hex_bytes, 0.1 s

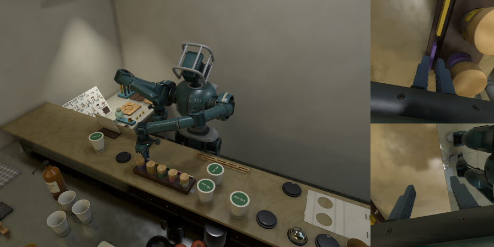R -176 952 1281, 0 100 0, 45 0 89, 60. L -248 997 1064, 1 100 1, -45 1 -89, 13. Base. Camera 1063, -1 58 81, 100 2 0

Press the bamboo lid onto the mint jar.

8008008008008008007428B17C373B800800800852800800800
